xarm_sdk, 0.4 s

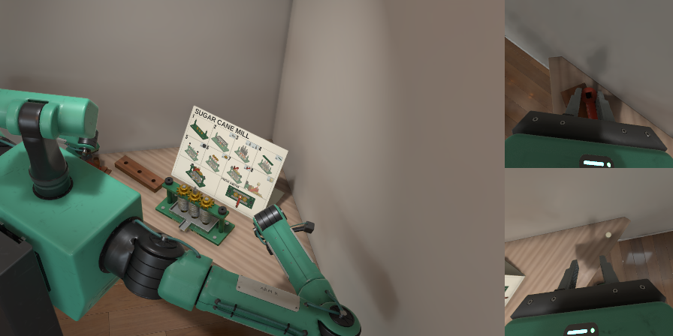R 488 -401 173, 29 -30 -91, -72 -69 0, 41. L 517 513 25, 16 51 -85, 95 -30 0, 29. Base. Camera -395 -699 1443, 63 33 -71, 54 -84 8
right.set_servo_cartesian([487.6, -401.4, 172.9, 179.9, -24.6, -46.2])
right.set_gripper_position(319)
left.set_servo_cartesian([517.3, 513.3, 25.2, -180.0, -32.0, 72.7])
left.set_gripper_position(220)
base.move(0.0, 0.0, 0.0)

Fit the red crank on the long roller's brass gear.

right.set_servo_cartesian([487.7, -401.3, 172.9, 179.9, -24.6, -46.2])
left.set_servo_cartesian([517.9, 510.8, 34.7, -179.8, -32.0, 72.3])
left.set_gripper_position(0)
